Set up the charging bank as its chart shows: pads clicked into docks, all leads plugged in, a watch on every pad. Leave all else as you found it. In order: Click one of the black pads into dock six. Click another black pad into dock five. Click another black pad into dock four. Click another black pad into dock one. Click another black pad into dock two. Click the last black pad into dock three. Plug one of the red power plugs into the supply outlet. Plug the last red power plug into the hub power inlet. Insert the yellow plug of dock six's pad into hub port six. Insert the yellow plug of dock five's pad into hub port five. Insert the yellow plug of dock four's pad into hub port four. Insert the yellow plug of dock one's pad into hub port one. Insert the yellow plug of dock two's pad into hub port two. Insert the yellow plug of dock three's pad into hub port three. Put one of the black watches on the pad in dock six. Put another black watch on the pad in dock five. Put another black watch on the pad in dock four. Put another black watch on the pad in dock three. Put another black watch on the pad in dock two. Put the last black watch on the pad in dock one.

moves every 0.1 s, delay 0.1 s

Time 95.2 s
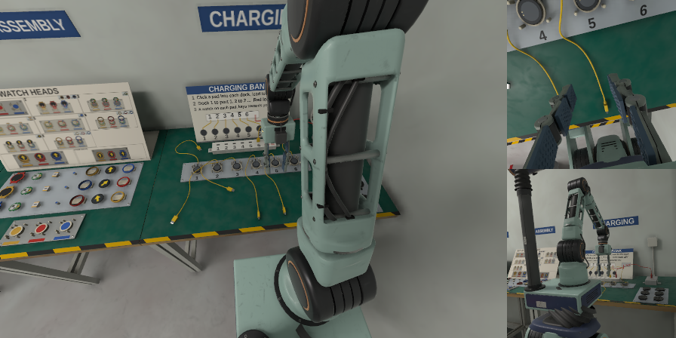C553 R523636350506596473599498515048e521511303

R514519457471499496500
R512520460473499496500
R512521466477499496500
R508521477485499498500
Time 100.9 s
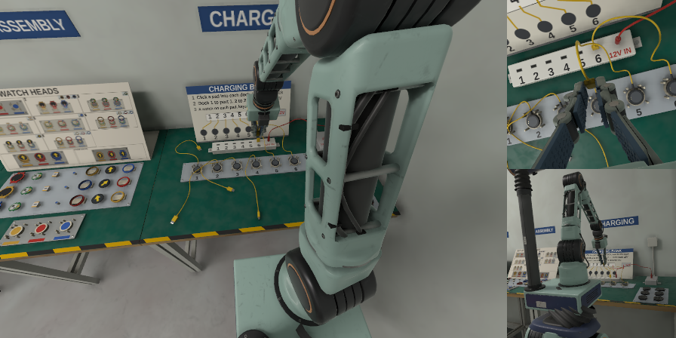C553 R504623388493592538599503510014e521505291

R485524532518500503500
R490528523514500502500
R495529513510500501500
R497528505506500501500
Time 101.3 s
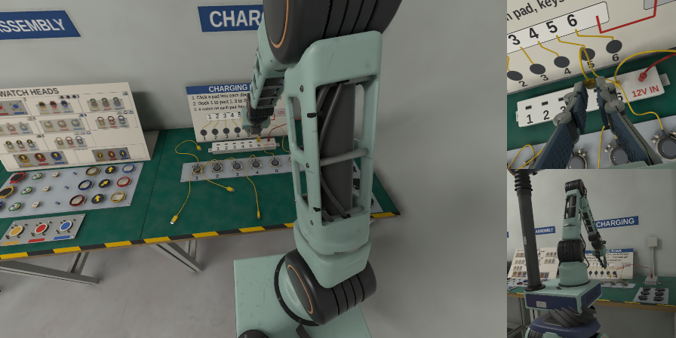C553 R498633401490580560599504511014e516511301

R499526501503500500500
R500522500502500500500
R501513500
R501505499
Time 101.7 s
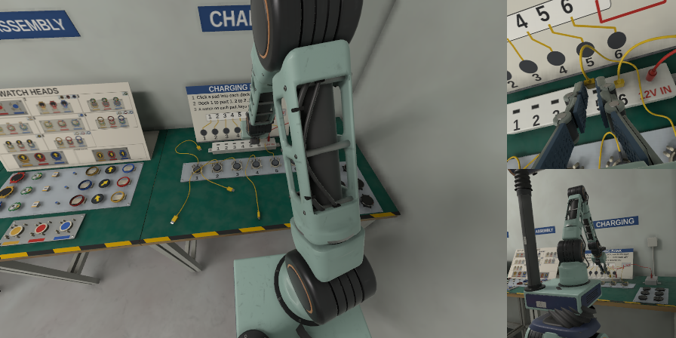C553 R498643402490577564599504511014e513516309

hold
hold
hold
R500506501
R500512501
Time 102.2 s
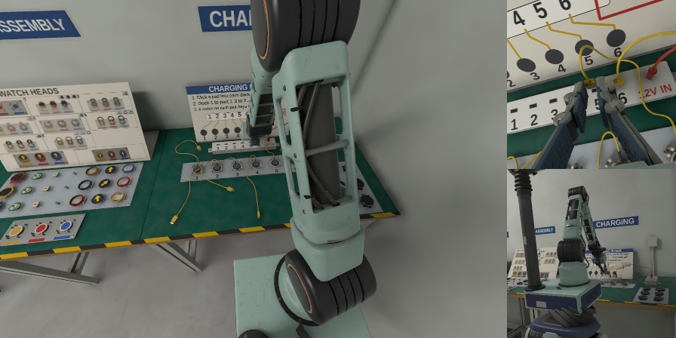C553 R498644402490577564599504511014e513517310

R500512501
R500507500
R500505500
R500505500
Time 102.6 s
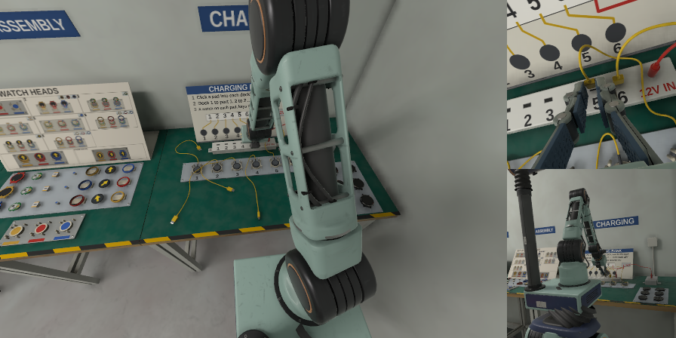C553 R498648402490577564599504511014e512519313

R500505500
R500506500
R500509499
R500512499
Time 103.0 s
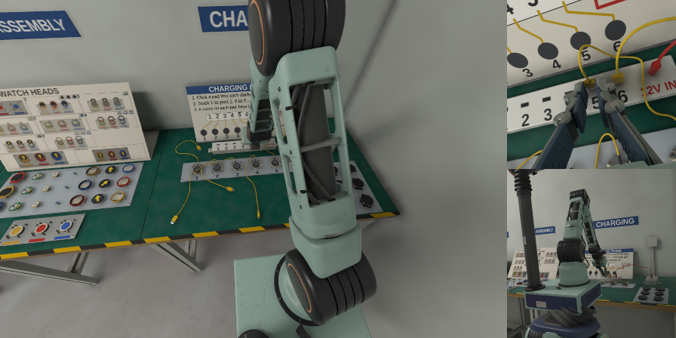C553 R498649402490576564599504511014e512520315

R501514498
R501516498
R501512497
hold
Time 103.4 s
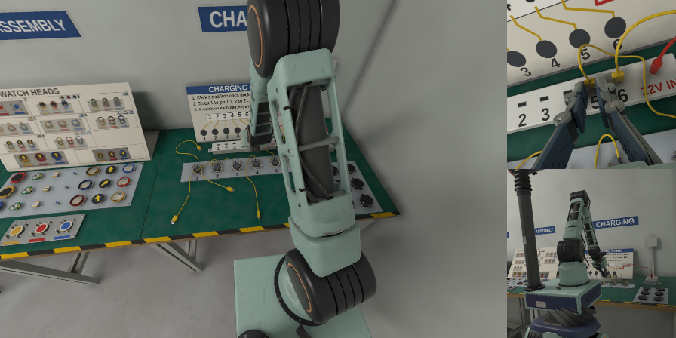C553 R498651402490575566599504511014e512521317

hold
R500507498
R500502499496500499513
R500501499
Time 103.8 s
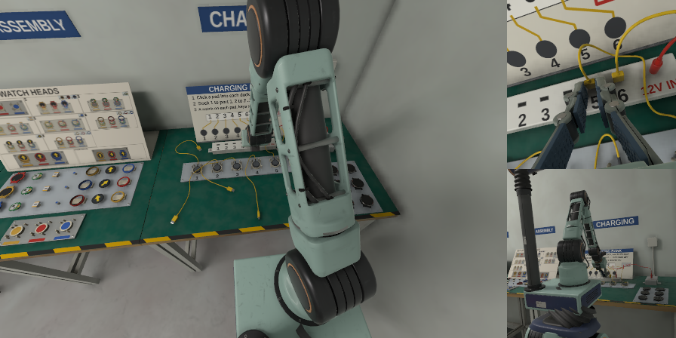C553 R498651402490575565599504511014e511521316

hold
hold
hold
hold
R502490494
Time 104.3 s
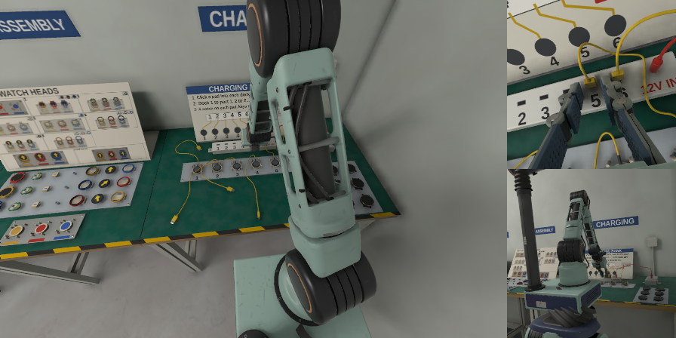C553 R498651402490577563599504511027e512521316

R503479487499500500521
R503471479497500500500
R503470472493500500500
R504476464485500499500
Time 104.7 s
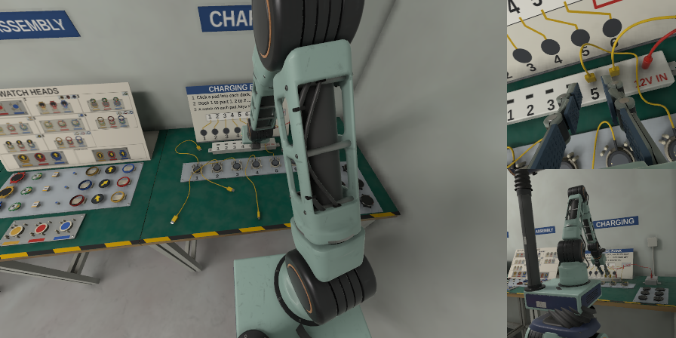C553 R499644396490578562599504511036e514514307

R505482458478500498500
R505488455473500498500
R505492452470501498500
R505495453470501498500
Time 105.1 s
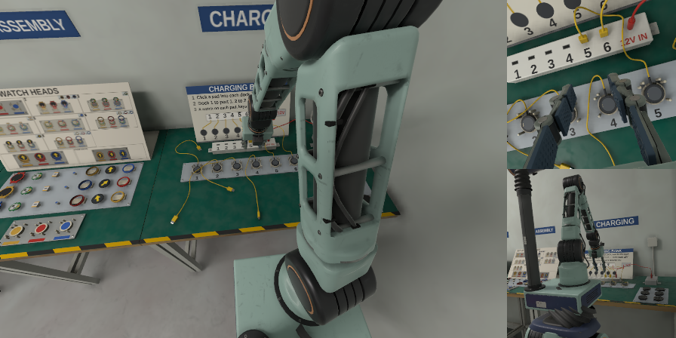C553 R501635379492593537599505509048e519507294

R504498452470500497500
R505503452470500497500
R505507453470500497500e490513524
R505511454470500497500
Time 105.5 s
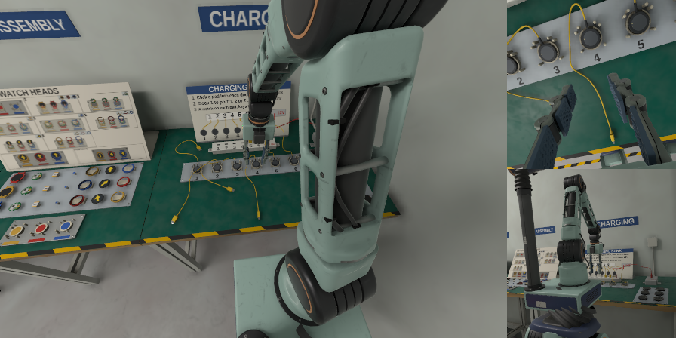C553 R503634358495600494600505506048e519507296

R504515453469500497500
R505517454470500497500
R505519455471500497500
R504520458473500497500
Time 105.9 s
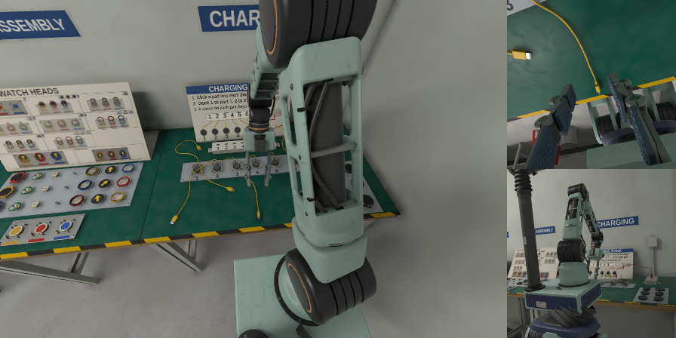C553 R505639338499588452600503504048e514516310

R503522464476500497500
R503521475483500498500
R502519487491500499500
R501511495
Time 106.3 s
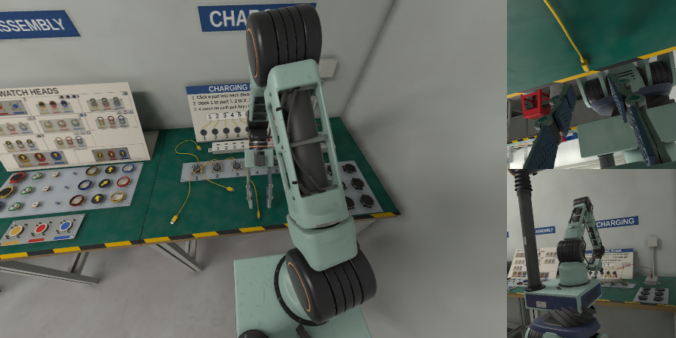C553 R506648322503566425600501504048e511530325

hold
hold
R503507502
R507514504
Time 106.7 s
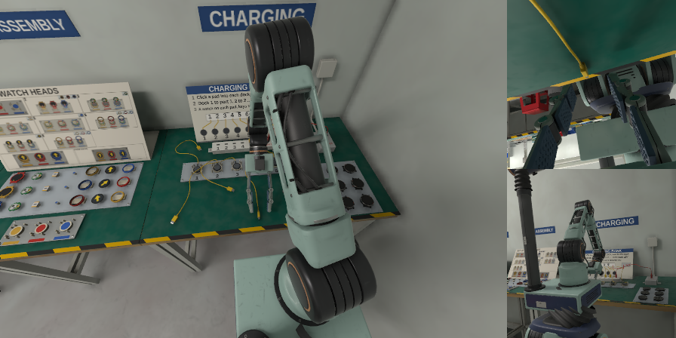C553 R507651321503564423600500504048e510533327

R509512504500499500500
R510505502
R510502500
R509500500
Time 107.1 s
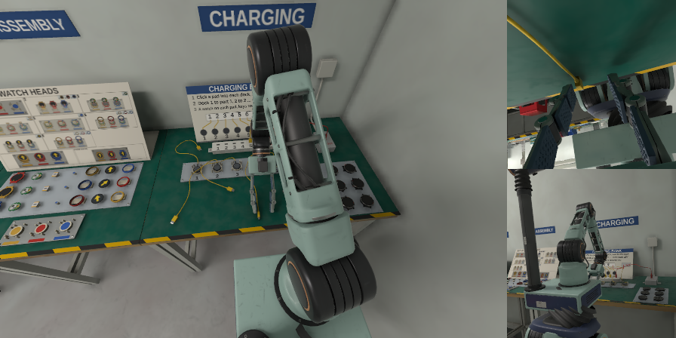C553 R510655323503564423600501505048e511536330

R504496501
R498492500
R491493499
R486496499
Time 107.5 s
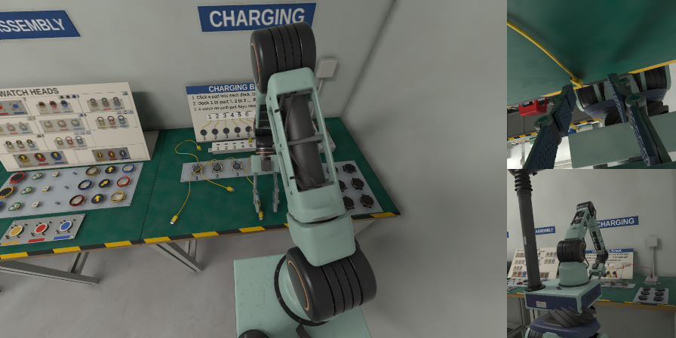C553 R512653323503564424600501505048e512534329

R490498500
hold
R500500500
hold
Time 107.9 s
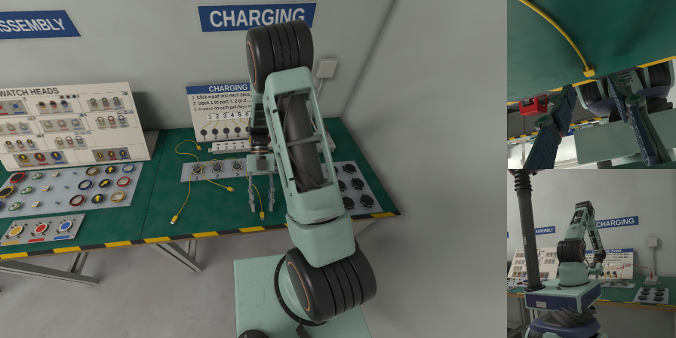C553 R508652323504565424600500505048e511534328

R500501499500500500478
R500505498
R501509497
R501510497
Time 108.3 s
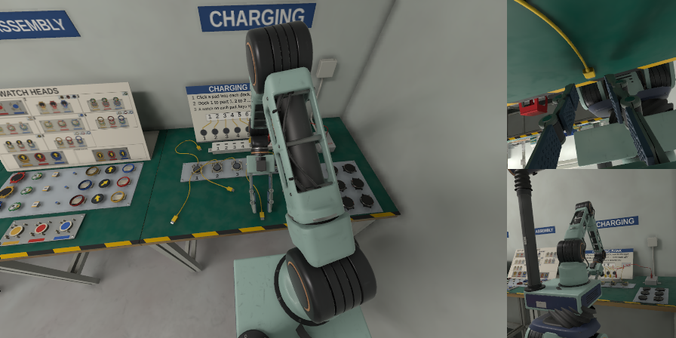C553 R508654322503564424600500505034e510534329

R500508499
R500507500
R500506500
R500504500
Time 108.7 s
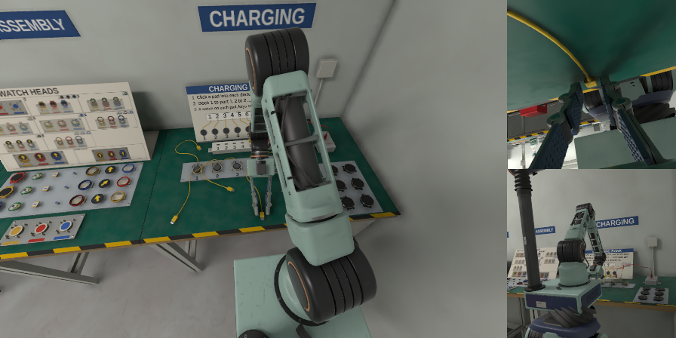C553 R508657321503564424600500505026e510537330

hold
hold
R500502500500500500490
R500502500500500500490
R500502500500500500490
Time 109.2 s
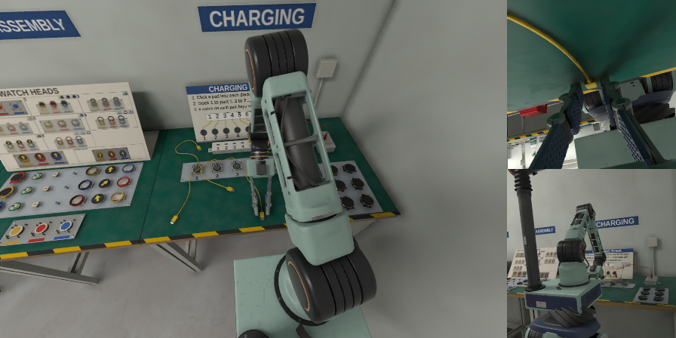C553 R508658322504564423600500505023e510537331

R500502500501500500482
hold
hold
R500501500500500500500
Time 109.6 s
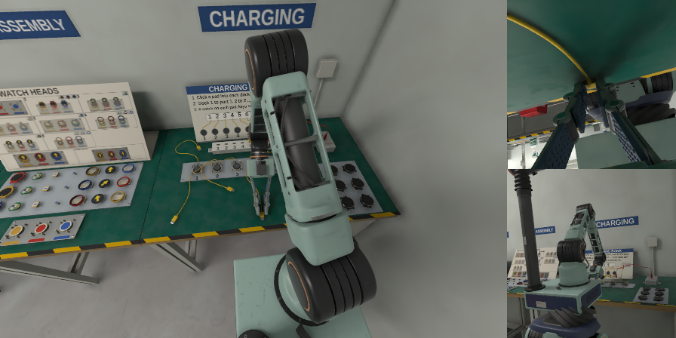C553 R508658322504564423600500505015e510537331

hold
hold
hold
R499489503503500500500
R498475507506500501500
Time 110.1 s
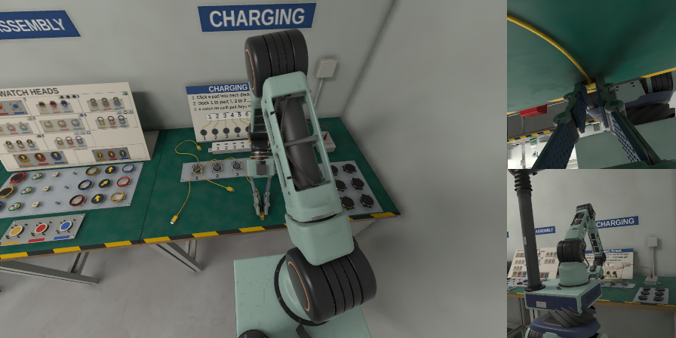C553 R508657322504564424600500505014e510537331

R497462511510500501500
R496457517513500501500
R494457524516500502500
R493460529518500502500
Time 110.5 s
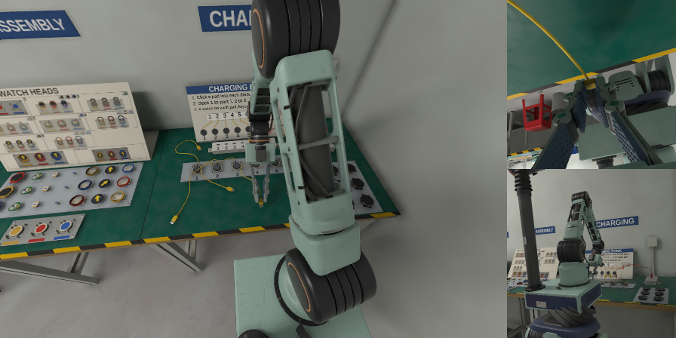C553 R507641328502577437600501505014e513522318

R491464536520499502500
R490469539522499502500
R489473542524500503500
R489475545526500503500
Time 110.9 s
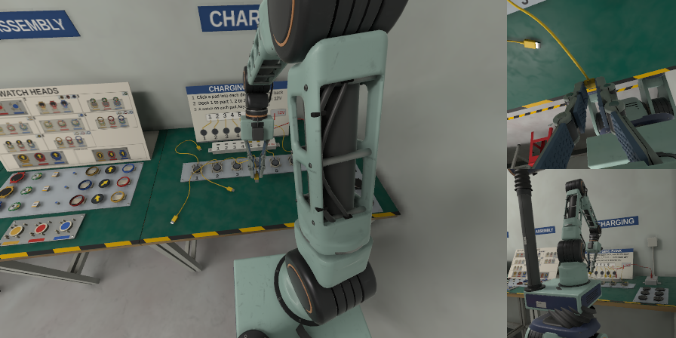C553 R503626344500593464600503506014e517510301

R488481547526499502500
R487487549527499502500
R487495550527500502500
R487502551527500503500
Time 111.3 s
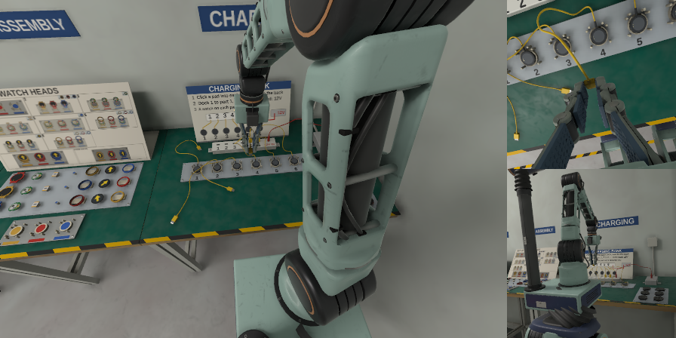C553 R498618365497600502600503508014e520505290

R486510550526499502500
R487516548525499502500
R488518546523500502500
R490520543522500502500
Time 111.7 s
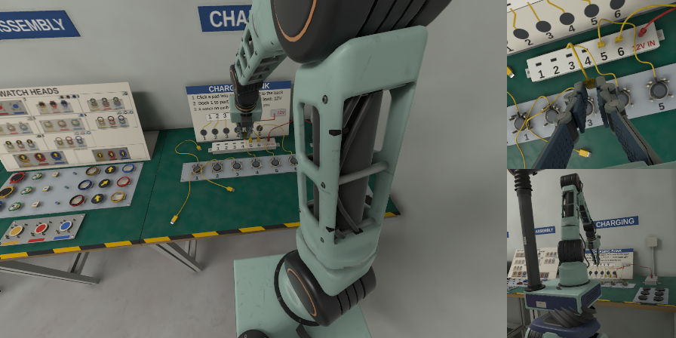C553 R492623386494592538599503510014e517506291

R491524533519499501500
R493528523514500501500
R496529513510500500500
R499528507506500500500
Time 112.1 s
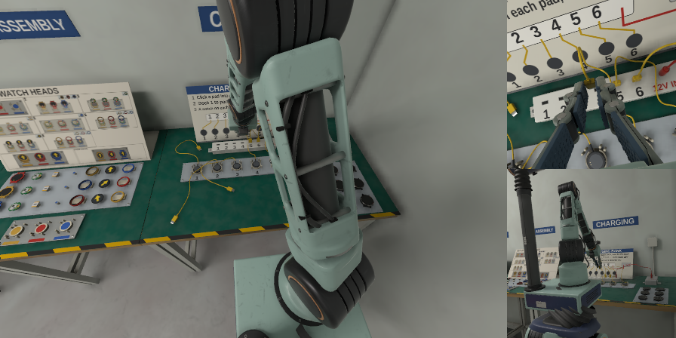C553 R489633400492580560599502510014e506512299

R501525502504500500500
R501522500
R500513499
R500505499
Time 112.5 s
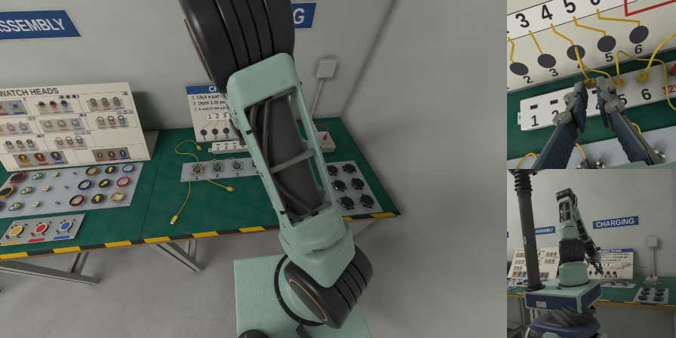C553 R489643401492577564599501511014e497518304

R501501499500500500500
hold
R500500500
R500501500
R500506500
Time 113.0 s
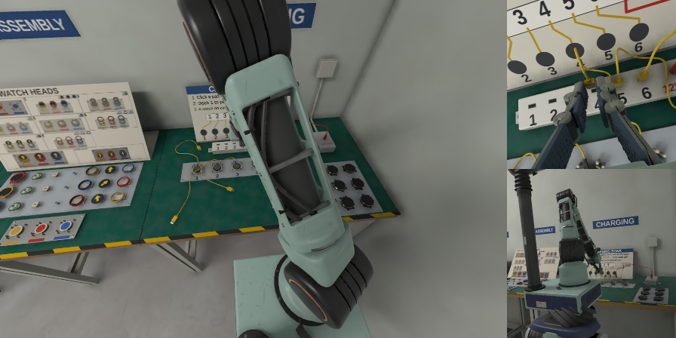C553 R489644401492577564599501511014e496519305

R500512501
R500511501
R501508501
R501505500
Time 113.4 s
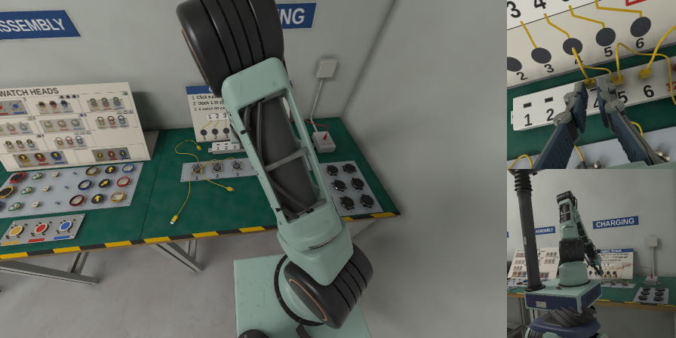C553 R489647401492577564599501511014e495521307

R500505500
R500505500
R500506500
R500509499
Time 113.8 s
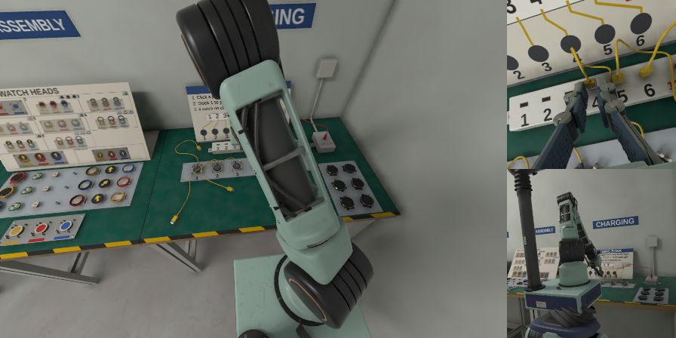C553 R489649401492576564599501511014e494522308

R500512499
R500514498
R501516498
R501513497
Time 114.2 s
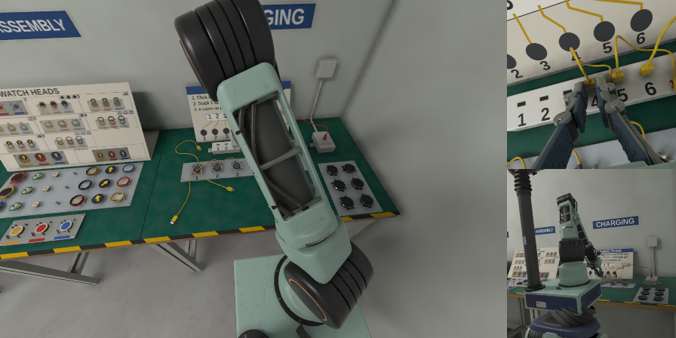C553 R489651401492575565599502510014e492524309

hold
hold
R500507498
R500502499496500499513
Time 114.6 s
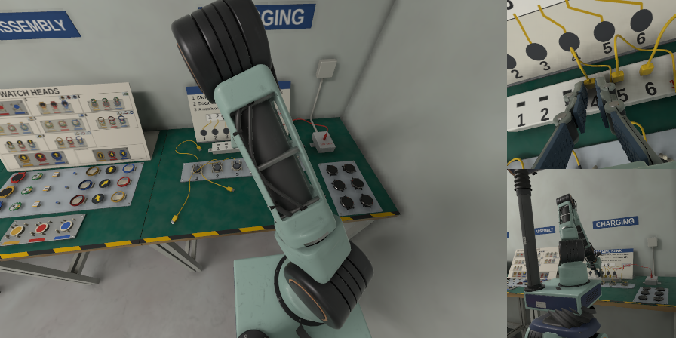C553 R489651401491574566599502511014e492525310

R500501499
hold
hold
hold
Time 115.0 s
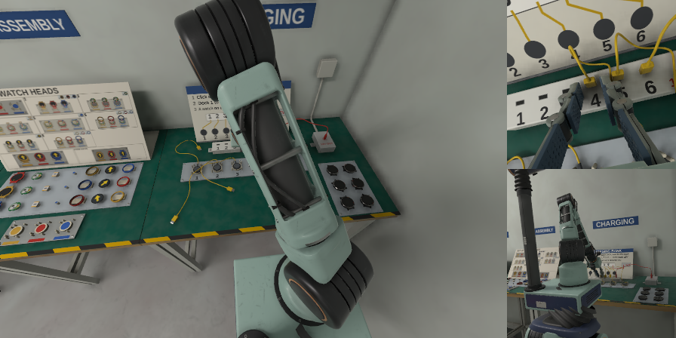C553 R489651401492576564599501511027e493524309

hold
R501490494
R500479488499500500519
R496470485498499499500
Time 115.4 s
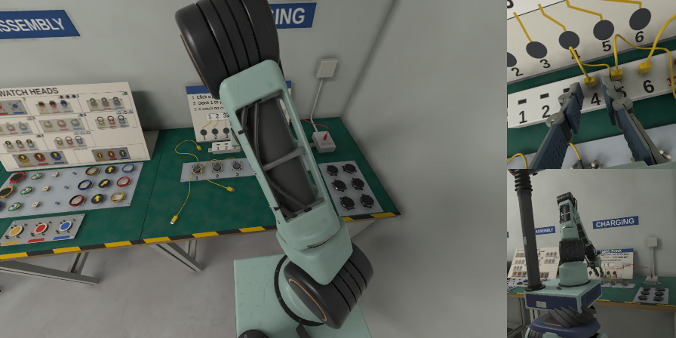C553 R489648399492577564599502510028e494522307

R488468487496497497500
R474474493491494495500
R463481501487492493500
R457489507485491493500
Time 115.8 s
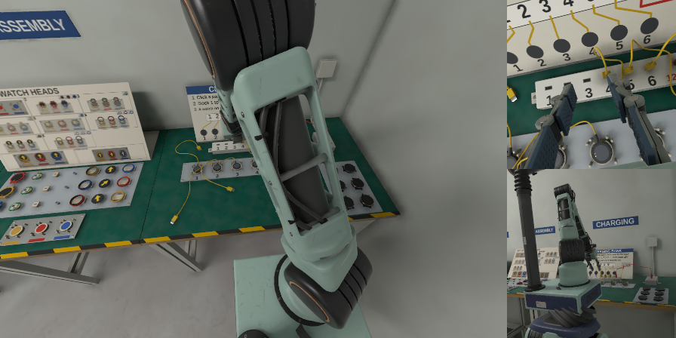C553 R481636395492583555599498517046e499514298

R454496508484489493500
R453503509484489494500
R454511508484489494500
R456517507484488495500
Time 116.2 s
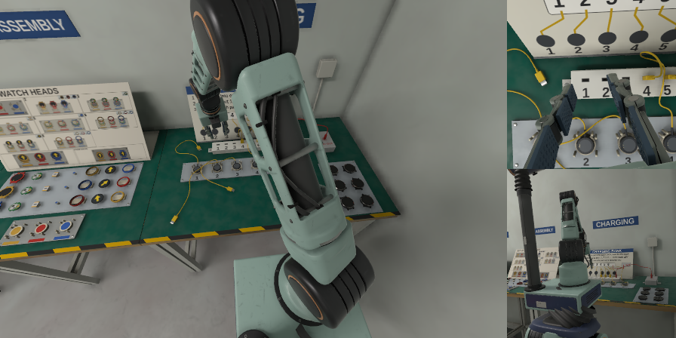C553 R461635398495594533594493533046e498520307

R457520508485488496500
R460521508486489497500
R464521507487490497500
R472516505490492498500
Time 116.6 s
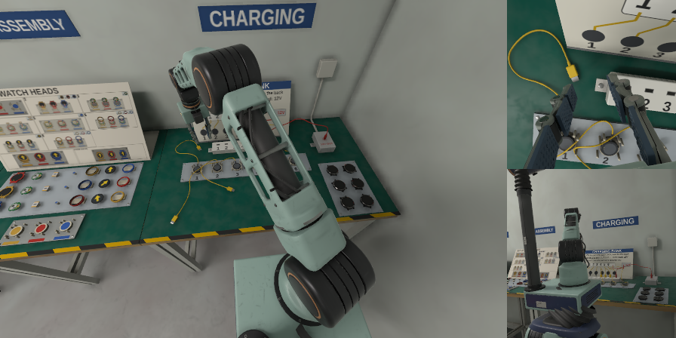C553 R443644401498600509586497550046e490540324

R480512503493495499500
R489505502
hold
hold
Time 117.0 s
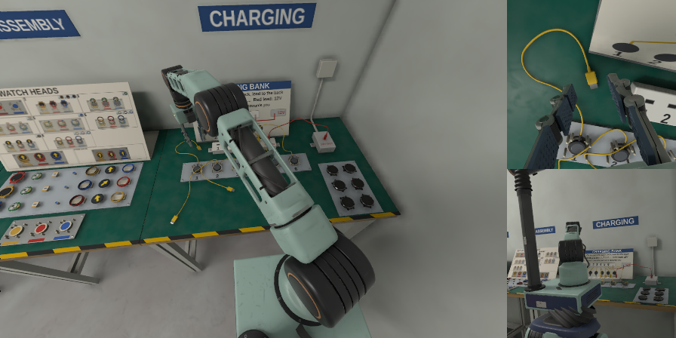C553 R436648402500600500583500556046e484560331

hold
R500510500500499500478
R500518500500498500500
R500520500500498500500
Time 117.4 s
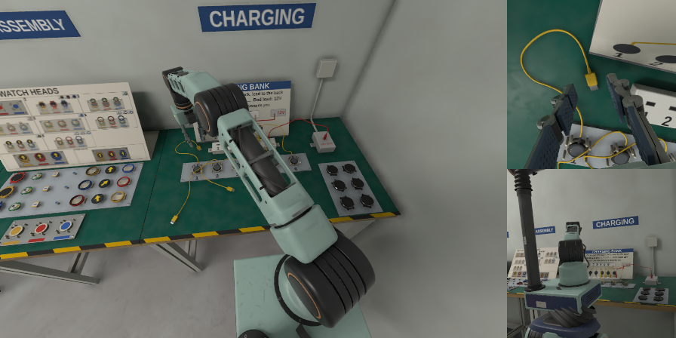C553 R436651402500600500582500557039e484560332

R500516500
R500512500500499500500
R500509500
R500505500
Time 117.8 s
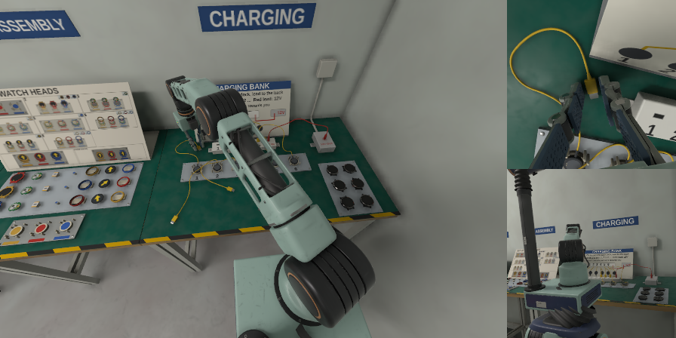C553 R436657402500600500581500558024e484564333

hold
hold
R500500500500500500476
hold
hold
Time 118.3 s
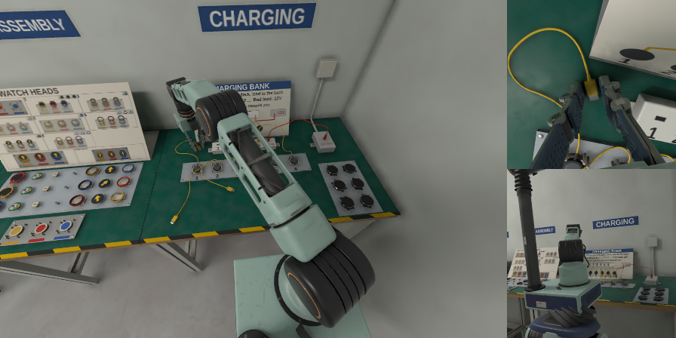C553 R436658402500600500581500558023e484564333

hold
hold
hold
hold
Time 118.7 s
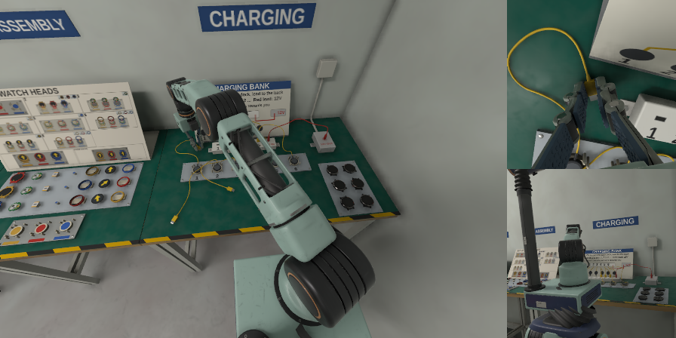C553 R436658402500600500581500558014e484564333

hold
R501488497
R502478491500501500500
R505477477500502500500
R509484462500503500500e503449475
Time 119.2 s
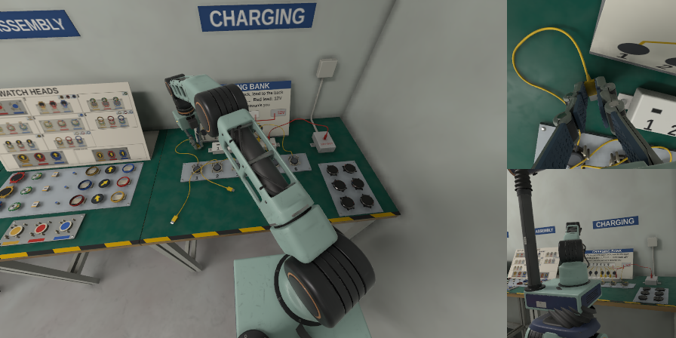C553 R436653401500600500582500558014e484559331

R511486455500503500500e505448470
R512487453499504499500e507456471
R512491453499504499500
R511495452499503499500
